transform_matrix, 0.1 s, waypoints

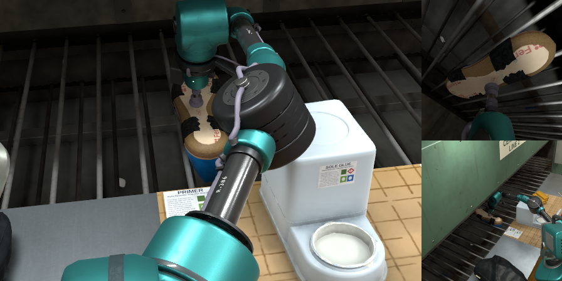R 662 -310 55, 33 -1 -95, -87 39 -30, 40. Camera -242 -205 609, 81 -12 -57, -15 -99 -1
matrix: -0.371 -0.870 0.326 0.662 -0.921 0.389 -0.009 -0.310 -0.119 -0.303 -0.945 0.055; gripper: 0.040

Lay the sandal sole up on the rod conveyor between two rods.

matrix: -0.370 -0.868 0.332 0.651 -0.920 0.391 -0.005 -0.308 -0.125 -0.307 -0.943 0.071
